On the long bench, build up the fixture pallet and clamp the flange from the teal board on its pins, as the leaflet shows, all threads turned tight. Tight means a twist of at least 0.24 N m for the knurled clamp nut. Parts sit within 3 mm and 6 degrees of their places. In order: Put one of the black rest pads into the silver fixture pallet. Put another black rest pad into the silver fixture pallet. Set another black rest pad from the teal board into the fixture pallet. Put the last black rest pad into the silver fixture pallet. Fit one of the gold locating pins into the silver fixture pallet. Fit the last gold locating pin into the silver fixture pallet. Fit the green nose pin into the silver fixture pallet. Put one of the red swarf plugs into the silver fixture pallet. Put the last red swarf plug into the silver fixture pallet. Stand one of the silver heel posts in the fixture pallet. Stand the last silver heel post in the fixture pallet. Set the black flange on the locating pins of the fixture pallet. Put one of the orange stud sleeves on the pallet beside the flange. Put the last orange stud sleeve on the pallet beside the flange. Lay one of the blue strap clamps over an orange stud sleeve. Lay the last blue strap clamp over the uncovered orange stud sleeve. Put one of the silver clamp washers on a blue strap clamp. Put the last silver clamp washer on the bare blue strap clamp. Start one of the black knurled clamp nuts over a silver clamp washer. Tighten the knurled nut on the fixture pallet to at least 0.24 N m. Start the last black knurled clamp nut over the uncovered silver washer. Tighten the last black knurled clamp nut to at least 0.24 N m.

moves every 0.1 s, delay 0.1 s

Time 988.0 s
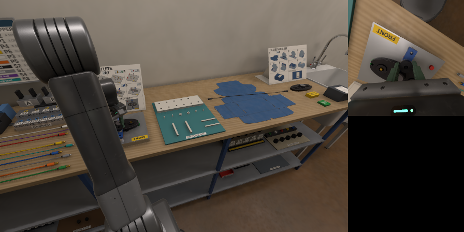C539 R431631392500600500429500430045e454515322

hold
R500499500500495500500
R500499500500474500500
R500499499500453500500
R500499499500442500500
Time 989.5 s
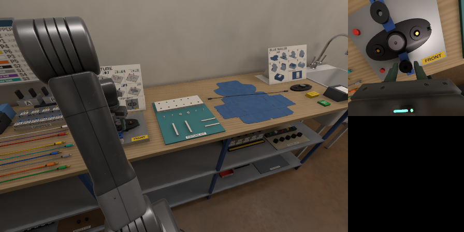C539 R431631392500600500598500520043e454515322

R500500499500440500500
R501499499500440500500
R501499499500439500500
R501499499500439500500
R500499499500440500500
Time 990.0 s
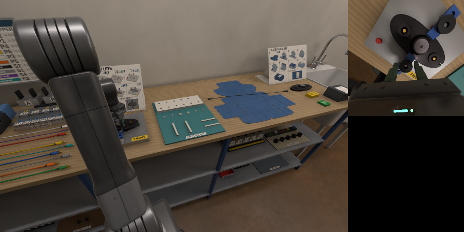C539 R431631392500600500535500594043e454515322

R500499499500440500500
R500500499500439500500
R501500499501439500500
R501499499501440500500
R500499499500440500500
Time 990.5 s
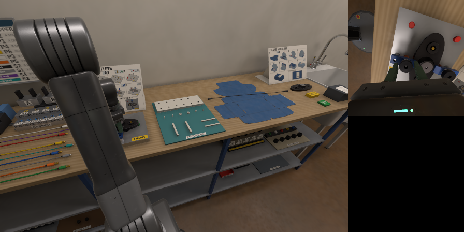C539 R431631392500600500423500564043e454515322

R500499500500440500500
R500500499500440500500
R501499499500443500481
R501499499500464500500
R501499499500487500500
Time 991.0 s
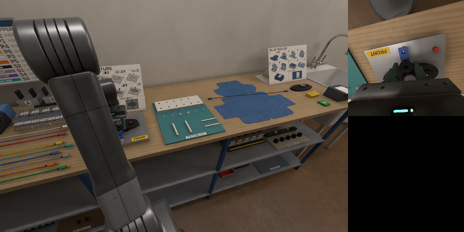C539 R431631392500600500403500475043e453515322

hold
hold
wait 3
R501499499500525500500
R501499499500550500500
R501500499500560500500
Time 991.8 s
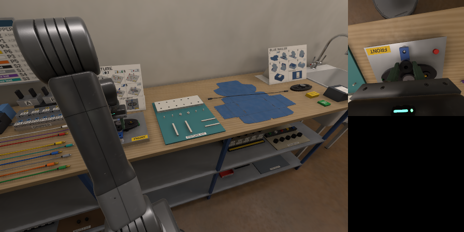C539 R431631392500600500401500485035e454515322

R501500499500560500500
R501500499500560500500
R501500499500560500500
R501499499500561500500
R501499499500561500500
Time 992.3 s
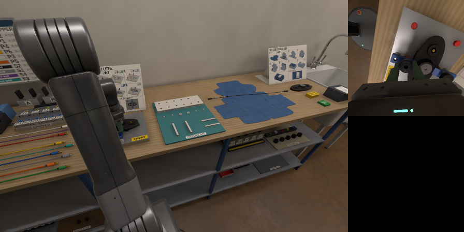C539 R431631392500600500452500588035e454515323

R501499499500560500500
R501499499500560500500
R501499499500561500500
R501499499500561500500
R501499499500560500500
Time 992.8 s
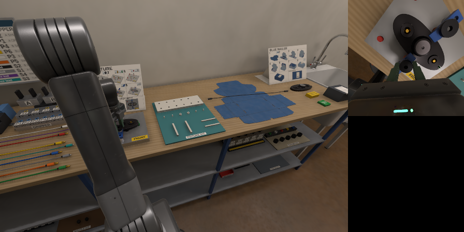C539 R431631392500600500558500581035e454515322

R501499499500560500500
R501500499500561500500
R501500499500561500500
R501500500500560500500
R501500500500560500500
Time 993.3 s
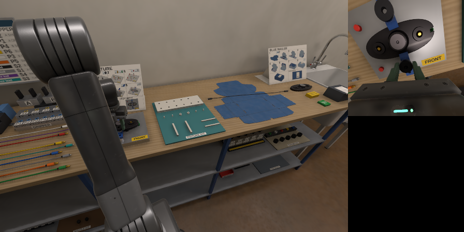C539 R431631392500600500599500484035e454515322

R501500499500561500500
R501500499500561500500
R501500499500560500500
R501500499500560500500
R501500499500561500500
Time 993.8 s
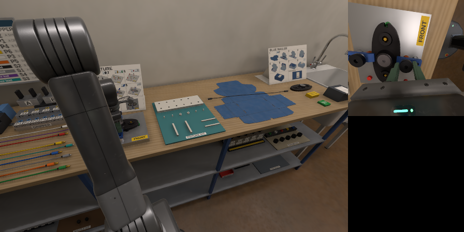C539 R431631392500600500539500408035e454515322

R501500499500561500500
R501500499500560500500
R501500499500556500510
R501499499500536500507
R501499499500514500500
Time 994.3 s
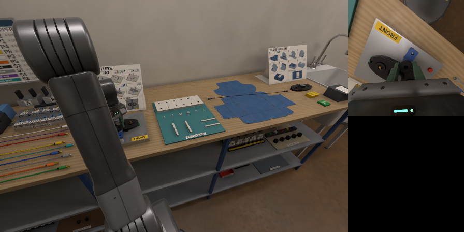C539 R431631392500600500436500423035e453515323

hold
R500500499500496500500
R500500499500475500500
R500499499500452500500
R501499499500441500500
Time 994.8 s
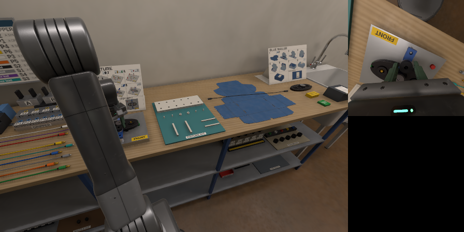C539 R431632392500600500438500422042e453515323

R501499500500440500500
R500499500500440500500
R500499499500439500500
R500499499500439500500
R501499499500440500500
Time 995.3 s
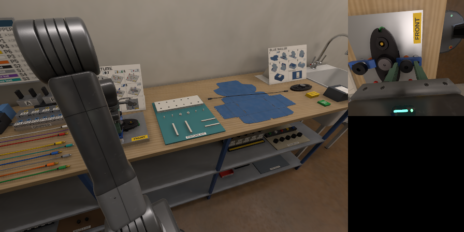C539 R431631392500600500552500415042e453515322

R501500499499440500500
R501500499499440500500
R500499499500439500500
R500499499500439500500
R500499499500440500500
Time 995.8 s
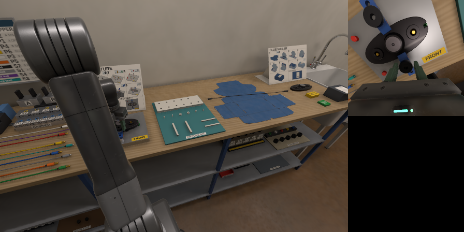C539 R431631392500600500600500498042e453515323

R501500499500440500500
R501499499500439500500
R500499499500439500500
R500499499500440500500
R500500499500440500500
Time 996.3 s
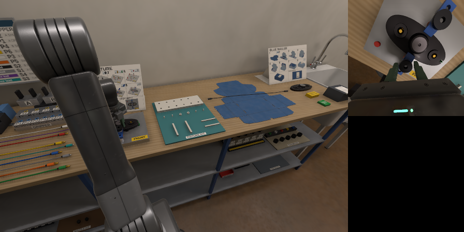C539 R431631392500600500545500589042e453515323

R501500499500440500500
R501499499500440500500
R501499499500439500500
R500499499500439500500
R500500499500440500500
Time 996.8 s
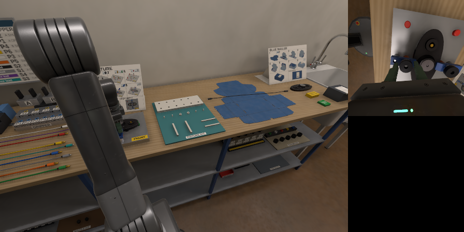C539 R431631392500600500439500580042e453515323

R500499499500440500500
R501499499500439500500
R501499499500443501482
R501500499500465501500
R500499499500487500500
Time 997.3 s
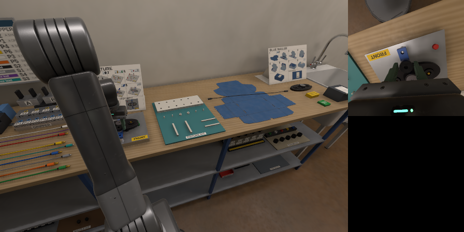C539 R431631392500600500403500475042e454515323

R500499499
hold
hold
hold
hold
R501500499500525500500
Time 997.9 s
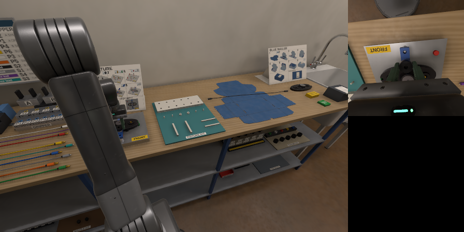C539 R431631392500600500404500471035e453515323

R501500499500550500500
R501500499500560500500
R501500499500560500500
R501500499500560500500
R501500499500561500500
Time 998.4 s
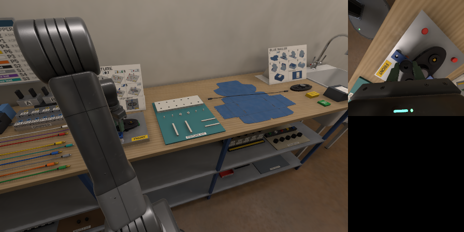C539 R431631392500600500418500558035e454515323

R501500499500561500500
R501500499500560500500
R501500499500560500500
R501500499500561500500
R501500499500561500500
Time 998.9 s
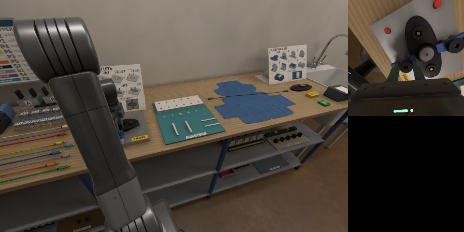C539 R431631392500600500517500599035e454515323

R501500499500560500500
R501500499500560500500
R501500499500561500500
R501500499500561500500
R501500499500560500500
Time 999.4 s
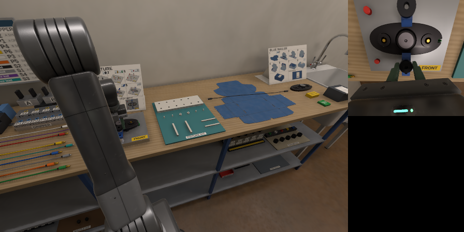C539 R431631392500600500596500528035e454515322

R501500499500560500500
R501500499500561500500
R501500499500561500500
R501500499500560500500
R501500499500560500500
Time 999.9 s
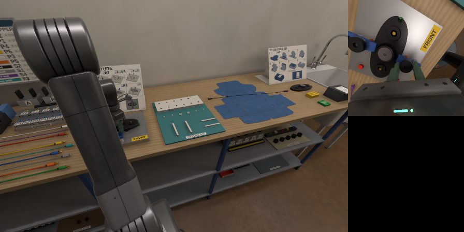C539 R431632392500600500559500419035e453515323

R501500499500561500500
R501500499500561500500
R501500499500560500500
R501500499500560500500
R501500499500557500510
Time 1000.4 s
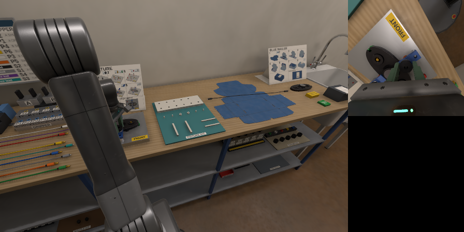C539 R431632392500600500463500407035e453515323

R501500499500536500508
R501500499500513500500
hold
R500499500500496500500
R500499500500476500500
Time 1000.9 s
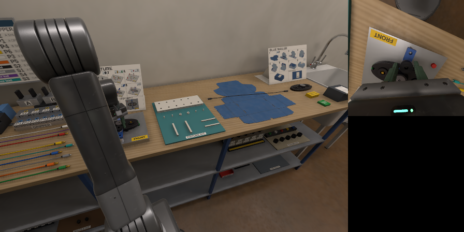C539 R431632392500600500428500431043e453516323

R500499499500454500500
R500499499500443501500
R500499499500440501500
R501499499500440500500
R501499499500441500500
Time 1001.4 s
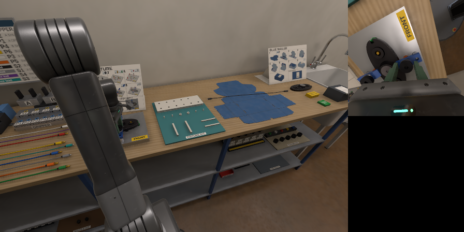C539 R431632392500600500519500402043e453515323

R500499499500441500500
R500500499500441500500
R500500499500440500500
R501499499500440500500
R501499499500441500500
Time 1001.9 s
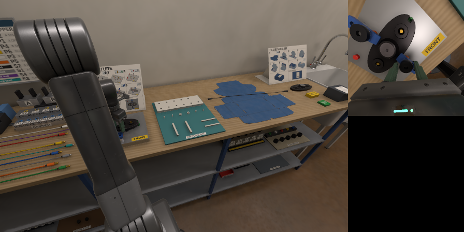C539 R431632392500600500593500462043e453516323

R501499499500441500500
R500500499500441500500
R500499499500441500500
R500499499500441500500
R501499499500440500500
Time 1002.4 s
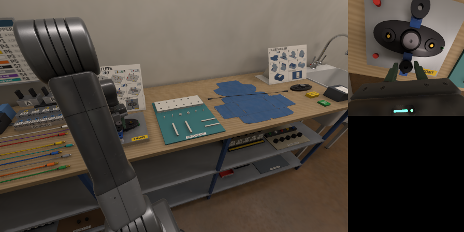C539 R431632392500600500576500565043e453515323

R501500499500440500500
R500500499500441500500
R500499499500441500500
R500499499500445500481
R501499500500465500500
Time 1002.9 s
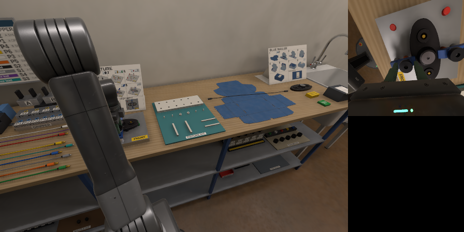C539 R431632392500600500477500597043e453515323

R501499499500487500500
hold
hold
hold
R501499499500523500500
R501499499500547500500
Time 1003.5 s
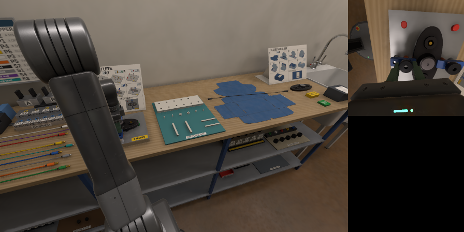C539 R431632392500600500457500590035e453515323

R501499499500556500500
R501499499500556500500
R501499499500556500500
R501499499500557500500
R501499499500557500500
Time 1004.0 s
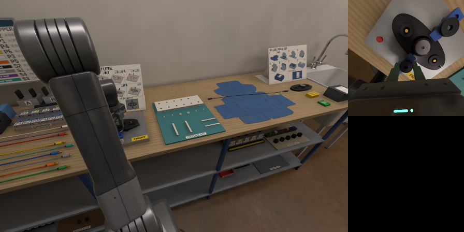C539 R431632392500600500549500587035e454515323

R501499500500556500500
R501499500500556500500
R501499500500557500500
R501499500500557500500
R501499499500557500500
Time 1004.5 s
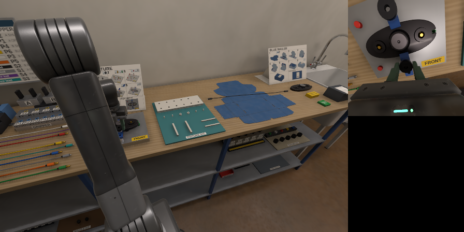C539 R431632392500600500600500490035e454515323

R501499499500557500500
R501500499500557500500
R501500499500557500500
R501499499500554500500
R501499499500534500500
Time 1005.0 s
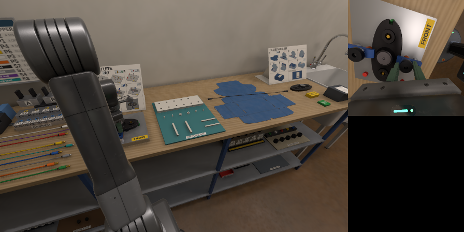C539 R431632392500600500551500414035e453516323

R501499499500513500500
hold
hold
R500499499500513500500
R500499499500523500500
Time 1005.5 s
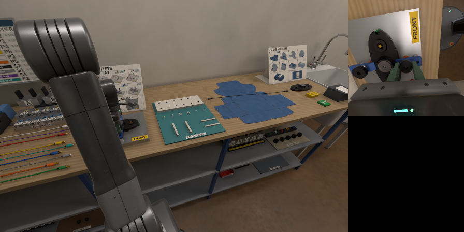C539 R431632392500600500523500403034e453516323

R500499499500518500500
hold
hold
R501499499501515500500
R501499499501524500500
